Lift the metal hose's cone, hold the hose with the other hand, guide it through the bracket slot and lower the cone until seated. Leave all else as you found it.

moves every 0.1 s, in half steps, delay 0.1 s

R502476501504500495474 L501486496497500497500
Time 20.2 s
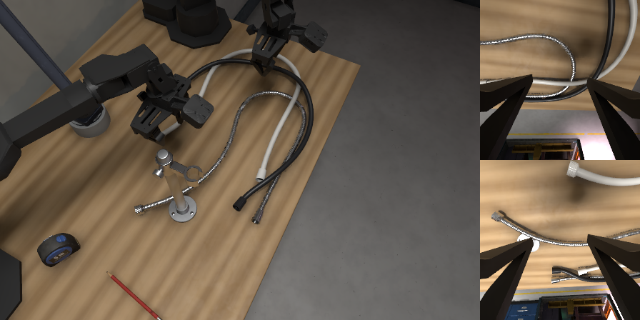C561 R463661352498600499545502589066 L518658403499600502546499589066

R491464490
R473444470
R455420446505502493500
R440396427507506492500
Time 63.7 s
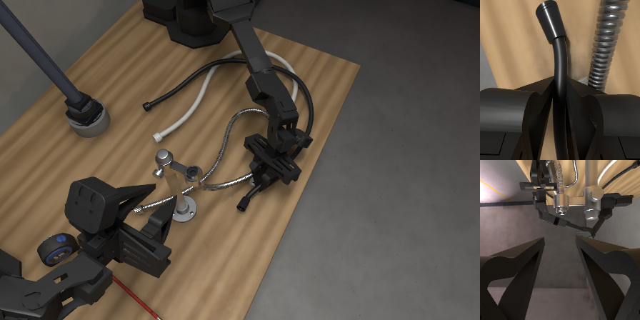C561 R473617301545532583411505546038 L513692336479590462439518577010

L490514494
L489518496499502502514
hold
hold
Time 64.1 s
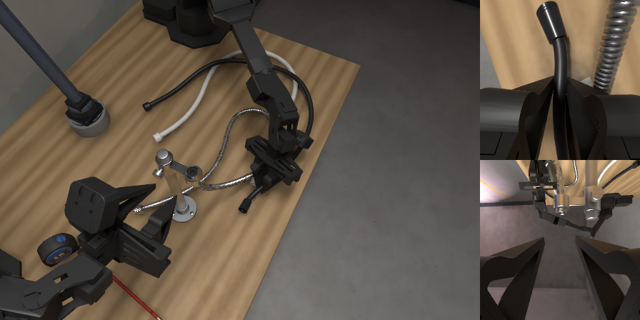C561 R473617301545532583411505546038 L515692335480589460438520576016

hold
hold
hold
L490474515501504498500
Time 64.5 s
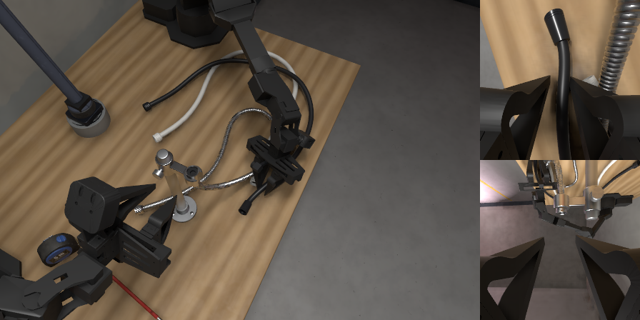C561 R473617301545532583411505546038 L515692335480589459437520575023

L502430529499502497500
L508392546
L513356555
L515336562
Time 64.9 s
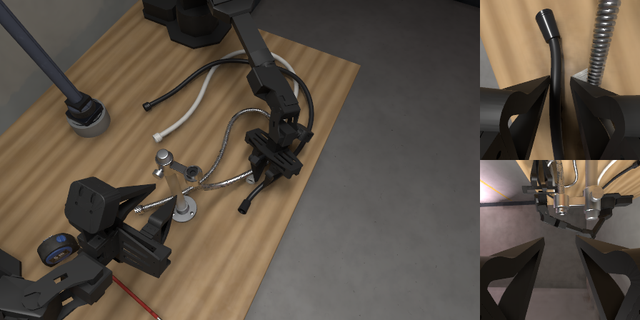C561 R473616301545532583411505546038 L514688340479590462438517577024

L509344566
L500364566491500496500
L493384557
L495410541
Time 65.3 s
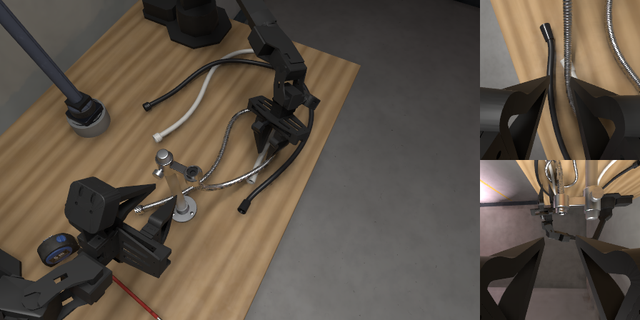C561 R473616301545532583411505546038 L515670350479590461438518576024

hold
hold
L502460505
hold
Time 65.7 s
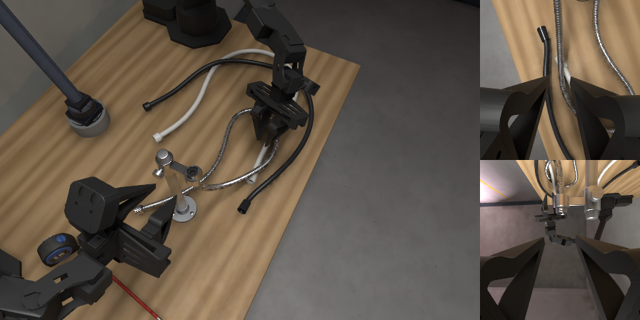C561 R473616301545532583411505546038 L514665354479590461438518576024

hold
hold
hold
hold
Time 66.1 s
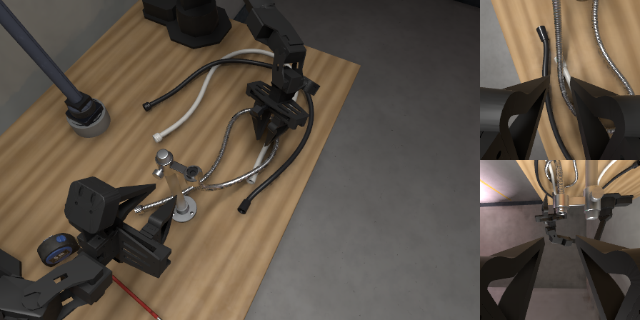C561 R473616301545532583411505546038 L514666354479590461438518576024

hold
hold
hold
hold
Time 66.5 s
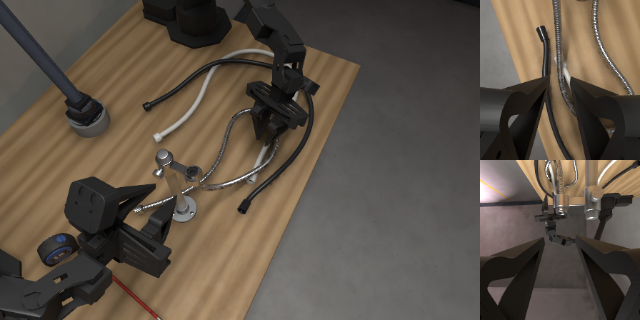C561 R473616301545532583411505546038 L514666354479590461438518576024

done
